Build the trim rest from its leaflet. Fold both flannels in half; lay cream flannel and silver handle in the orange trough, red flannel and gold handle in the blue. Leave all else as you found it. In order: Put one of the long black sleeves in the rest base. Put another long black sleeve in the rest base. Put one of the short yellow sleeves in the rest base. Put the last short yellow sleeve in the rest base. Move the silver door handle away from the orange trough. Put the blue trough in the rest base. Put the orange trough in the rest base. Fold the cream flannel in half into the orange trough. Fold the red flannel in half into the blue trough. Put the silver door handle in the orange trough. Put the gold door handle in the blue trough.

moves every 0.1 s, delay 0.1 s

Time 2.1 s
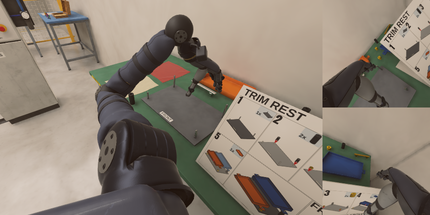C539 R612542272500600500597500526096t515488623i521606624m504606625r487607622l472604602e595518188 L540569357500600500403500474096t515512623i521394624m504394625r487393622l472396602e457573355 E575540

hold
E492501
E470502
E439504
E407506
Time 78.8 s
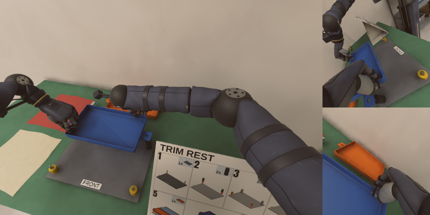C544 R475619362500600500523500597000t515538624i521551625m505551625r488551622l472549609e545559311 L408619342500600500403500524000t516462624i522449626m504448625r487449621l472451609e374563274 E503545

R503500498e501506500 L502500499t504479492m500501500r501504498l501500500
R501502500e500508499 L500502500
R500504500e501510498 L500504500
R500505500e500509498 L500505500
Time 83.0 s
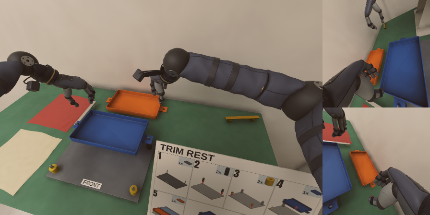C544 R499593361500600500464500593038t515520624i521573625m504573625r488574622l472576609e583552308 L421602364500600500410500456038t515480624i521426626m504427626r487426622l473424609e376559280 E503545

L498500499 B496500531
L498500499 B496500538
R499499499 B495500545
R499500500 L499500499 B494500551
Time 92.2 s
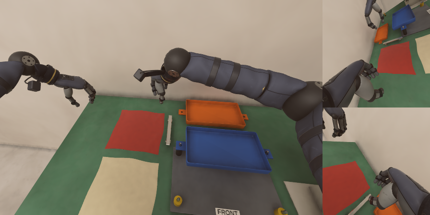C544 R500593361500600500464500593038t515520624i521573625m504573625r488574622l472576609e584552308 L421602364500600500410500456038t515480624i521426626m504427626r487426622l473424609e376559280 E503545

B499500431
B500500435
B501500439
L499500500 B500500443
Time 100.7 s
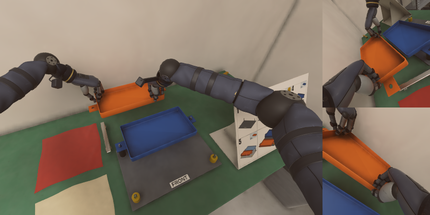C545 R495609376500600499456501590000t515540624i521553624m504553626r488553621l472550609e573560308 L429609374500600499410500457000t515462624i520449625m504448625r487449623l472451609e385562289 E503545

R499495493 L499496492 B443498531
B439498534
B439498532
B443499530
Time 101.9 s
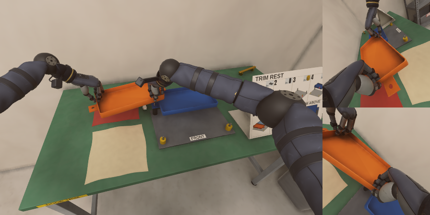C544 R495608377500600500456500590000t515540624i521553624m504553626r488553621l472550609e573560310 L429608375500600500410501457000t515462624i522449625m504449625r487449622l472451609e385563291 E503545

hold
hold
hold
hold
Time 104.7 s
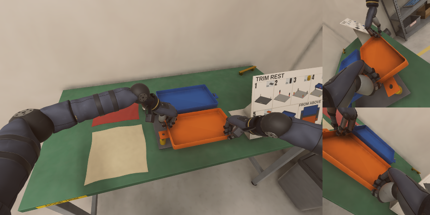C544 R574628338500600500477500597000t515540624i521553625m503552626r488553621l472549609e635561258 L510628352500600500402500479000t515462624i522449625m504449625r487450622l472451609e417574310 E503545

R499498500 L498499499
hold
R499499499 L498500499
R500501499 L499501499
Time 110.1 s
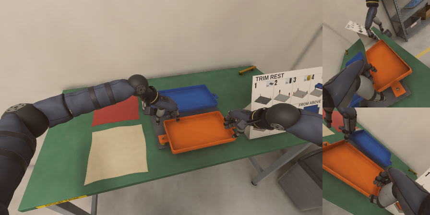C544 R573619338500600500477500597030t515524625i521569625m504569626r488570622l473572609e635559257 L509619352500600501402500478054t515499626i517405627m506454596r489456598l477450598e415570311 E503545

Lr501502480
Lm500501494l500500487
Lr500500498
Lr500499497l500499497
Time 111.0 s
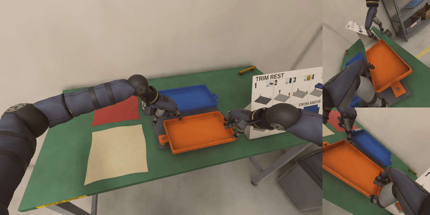C544 R573619338500600500477500597031t515524625i521570626m504568625r488569622l473572609e635559257 L509619352500600501402500478072t515512623i515394624m506456574r490460566l478461560e415570311 E503545

Rt500471500i495530499m502476461r502472467l506470480
Rt500472497i495525496m502484459r502477453l506469462
Rm501495475r501492462l503482460
Rm500499490r501499478l501496471
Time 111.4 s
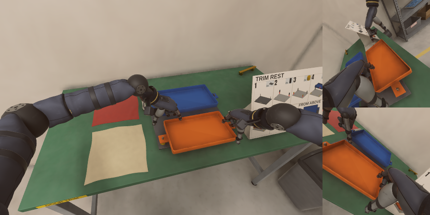C544 R573619338500600500477500597065t515493625i516602625m506544582r490539581l479539581e635559257 L509619352500600501402500478072t515512623i515394624m506456574r490460566l478461560e415570311 E503545

Rm500500495
Rr500500498
Rt500499500r500500498l500500498
hold
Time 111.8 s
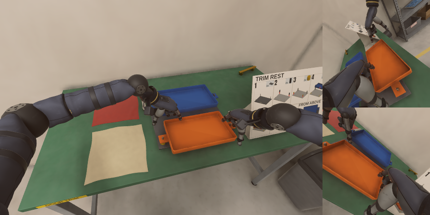C544 R573619338500600500477500597071t515488623i515605624m506544575r490540567l479539561e635559257 L509619352500600501402500478072t515512623i515394624m506456574r490460566l478461560e415570311 E503545

Rr500500499
hold
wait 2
R487495503t500502501i500499501 L487502500499494499500t500496501i500505501
R472490507500500501500t500510502i500491502 L473504501499486499500t500485502i500515502
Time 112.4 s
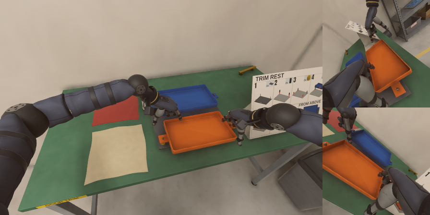C544 R573619338500600500477500597072t515488623i515605624m506544575r490540566l479539560e635559257 L509619352500600501402500478072t515512623i515394624m506456574r490460566l478461560e415570311 E503545

R458491511t500512501i500489501e484504534 L462506502499481498500t500483501i500517501
R449495513500500501500t500514501i500485501e477505542 L455508502499478498500t500486500i500514500
R443498515500500502500t500509500i500488500e471509545 L451509502499476498500t500489500i500512500
R441500515500501502500i500488500e465511546 L450509502498474498500i500506500
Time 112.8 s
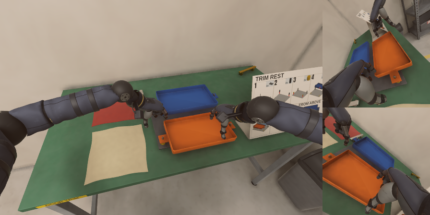C544 R557616343498600500477500597055t515499625i515593625m506544575r490540566l479539560e629561271 L494621352503600499412502453047t516495624i515412625m506456574r490460566l478461560e401571303 E503545

R441500515499501502500t500502498i500495500e459510545 L450509502498474498500i500502500
R441499515500501502500t500509499i500495500e456509541 L449509502499474498500t500492500i500505500r500500499l501500499
R440499515500500502500t500503500i500497500m500500499e454507537 L449509502499473498500t500498500i500502500r499500500l501500500
R440500515500500502500t500509500i500489499m500500497r500500498l500500498e451507533 L449509501498473498500t500496500i500506500
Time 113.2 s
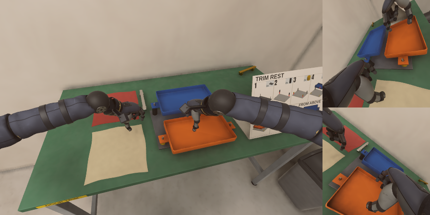C544 R530615350495600499479500598042t515506624i515583625m506544575r490540566l479539560e611565291 L472625353506600499438503422036t515488625i515418625m506456574r490460566l479461560e386571290 E503545

R441500515500501502500t500504500i500499500m500499500r499500500l501500500e449506529 L449509501498474498500t500501500i500499500
R441500515500501502500t500508500i500494500m500499500r500500499l500500499e447504525 L449509502498474499500i500499500
R441500515500500502500t500501500i500504500m500500501r500500501l500500501e446504520 L450509502499474499500
R441502515501500503500i500503500e445502516 L452509502499475499500
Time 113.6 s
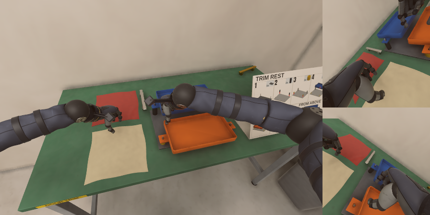C544 R503615357492600498479501598031t515514624i515577625m506543574r490540565l479539559e588568305 L449629354510600500474502403033t515486625i515420625m506456574r490460566l479461560e377569278 E503545

R443509515 L457508501499478498500
R447517514500501502500 L463506501499481499500
R461527510 L471505501499484499500
R477534506 L478504501499488499500
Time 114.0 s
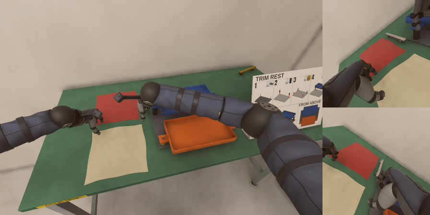C544 R478620364489599497480501598033t515514624i515580625m506544574r490540566l478539560e564570310 L430633355512599502508501400034t515486625i515420625m506456574r490460566l479461560e373568271 E503545

R490533503501500501500 L489502500499494500500
R498527501 L498500500500498501500
R502515501
hold
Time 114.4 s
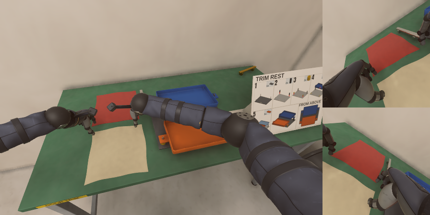C544 R471633365489599497480501598033t515514624i515580625m506544574r490540566l478539560e555577308 L424634356513599503520500402034t515486625i515420625m506456574r490460566l479461560e372568269 E503545

R501500500
hold
R500502499e501499500 L500502499
R500511497e500503499 L500511497
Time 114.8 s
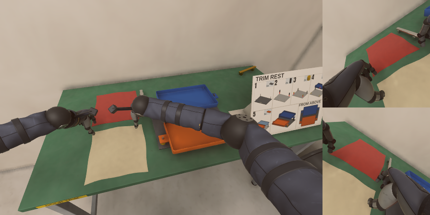C544 R471634365488599497480500598033t515514624i515580625m506544574r490540566l478539560e555578307 L424634356512599503520500402034t515486625i515420625m506456574r490460566l479461560e372568269 E503545

R500520495500501501500e500510496 L500520496500501500500
R500522496e498510496 L500522497
R500518498 L499518499
R500510499 L500510500
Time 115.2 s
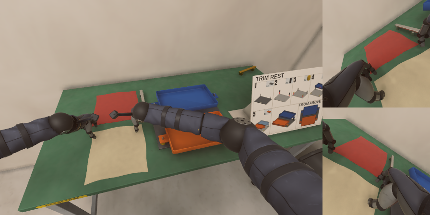C544 R471641364488599498481500598033t515514624i515580625m506544574r490540566l478539560e555581306 L423641354512599502519500402034t515486625i515420625m506456574r490460566l479461560e372570269 E503545

hold
hold
hold
hold
hold
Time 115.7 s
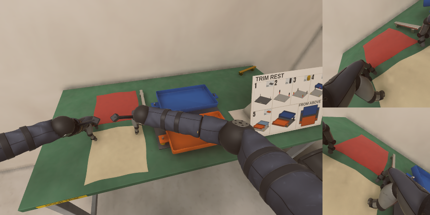C544 R471644364487599498481500598033t515514624i515580625m506544574r490540566l478539560e554582306 L423644354512599503519500402034t515486625i515420625m506456574r490460566l479461560e373571269 E503545

R501501500 L500501500
R500502500 L500502500
R500503500 L501503500
R500503500 L501503500
R500503500
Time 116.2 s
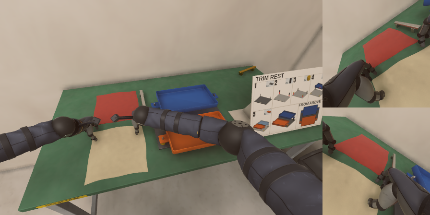C544 R471645364488599498481500598033t515514624i515580625m506544574r490540566l478539560e554582306 L424645355512599503519500402034t515486625i515420625m506456574r490460566l479461560e373571269 E503545

R499503500
R499503500 L500501500
R500502499 L501502500
L501503500
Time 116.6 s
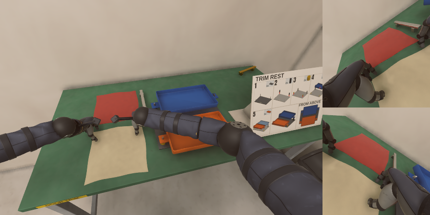C544 R471646364488599498481500598034t515513624i515580625m506544574r490540566l478539560e553583305 L424646355512599503519500402034t515486625i515420625m506456574r490460566l479461560e373572270 E503545

R500502500 L500503500
L500503500
Rt500499500
hold
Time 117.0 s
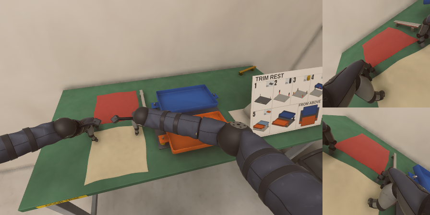C544 R471646364488599497481500598033t515514624i515580625m506544574r490540566l478539560e553583306 L424646355512599503519500402034t515486625i515420625m506456574r490460566l479461560e373572270 E503545

hold
hold
R500502500 L500502500
L500503500
hold
Lt500500499
R500503500
Rt501498500 Lt499500500
hold
Rt501498501
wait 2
Rt500504500i500495500 Lt500495500i500505500
R500503500
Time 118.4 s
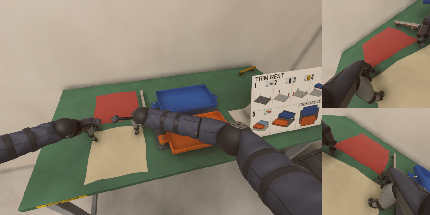C544 R471646364488599497481500598033t515514625i515580625m506544574r490540566l478539560e553583306 L424646355513599503519500402034t515487624i515420625m506456574r490460566l479461560e373572270 E503545

Rt500505500i500495500 Li500505500
Ri500495500 Lt500495500i500505500
R500502501t500505500i500495500
Ri500495500 Lt501500500i500504500
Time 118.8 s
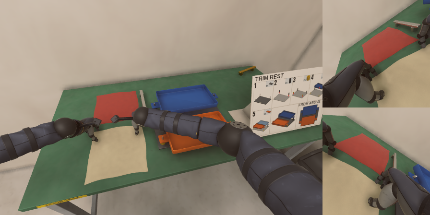C544 R471646364488599497481500598028t515516625i515575625m506544574r490540566l478539560e553583306 L424646355513599502519500402030t515485624i515425625m506456574r490460566l479461560e373572270 E503545

Rt501506500i500495500 Li500504500
Ri500495500 Li499504500
R500503501t501507500i500495500 Li500504500
Rt501502499i500495500 L500504500t500499500i500505500
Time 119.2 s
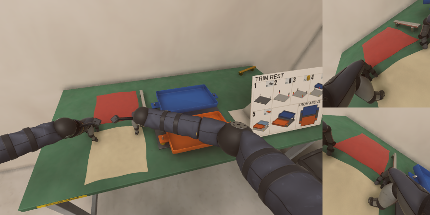C544 R471646364488599497481500598025t515517625i515569626m506544574r490540566l478539560e553583306 L424646355512599503519500402028t515486624i515430625m506456574r490460566l479461560e373572270 E503545

R500503502i500495500 Li500505500
R500502502i500494500 Li500505500
Rt500502500i500494500 Li500505500
R500503501i500493500 Li500506500
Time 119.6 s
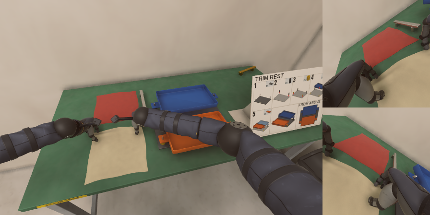C544 R471646364487599497481500598021t515518624i516564626m506544574r490540566l478539560e553583306 L424646355513599503519500402026t515486624i515434626m506456574r490460566l479461560e373572270 E503545

Ri501492499 L500503499i501507500
Ri501492499 Li501508499
Ri501491499 Lt500495500i501506499
Ri501493500 L500504499t500490499i501510497m500500499r500500499l500500499
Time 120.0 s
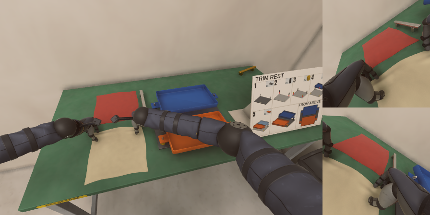C544 R471646364487599498481500598019t515517625i516558626m506544574r490540566l478539560e553583305 L424646355512599503519501402024t515486624i515437627m506456574r490460566l479461560e373572270 E503545

Ri501494500 Lt501486499i502512496m500500497r500500497l500500497
Ri501494499
Rt500503500 Lm500500497r500500497
Rt500508499i500495498 Lt500489498i500503499m500500497r500500497l501499498
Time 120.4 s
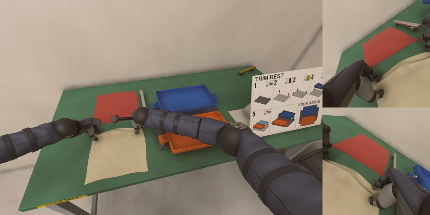C544 R471646364487599498481500598013t515519624i517551626m506544574r490540566l478539560e553583306 L424646355513599502519500402013t515481624i517450623m506456572r490460564l479460557e373573270 E503545

Rt500512498i501492497m500500497r500500497l501500497 L499503502t500489498m500500497l501499498
Rt501513498i502492497 Li500502500m500500497r500500497l501499498
Ri501494498m500500497r500500497 Lt500493499i500502500m500500497r500499497l500500498
Rt501511498i501495497m500500497r500500497l501501497 Li500502500m500500497l500500498
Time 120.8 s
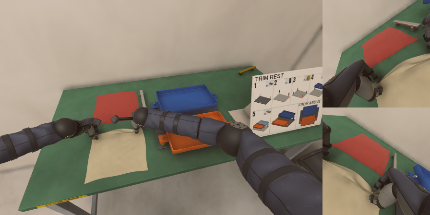C544 R471646364487599497481500598003t515525624i518543623m506544572r490540564l479539557e553583306 L424647355513599502519500402005t515474623i518453622m506456568r490460561l479459555e373573270 E503545

Ri501495498m500500497r500500497 Lt500494499i500503500m500500497r500499497l500500498
R500503501i501495498m500500497 Lt500494499i500503500m500500497l500499498
Rt500510498m500500497r500500497l500500498 Lt500493499i500503500m500499498r500499498l500499498
Rt500511498m500500497l500500498 Lt500493499i500504499m500499498
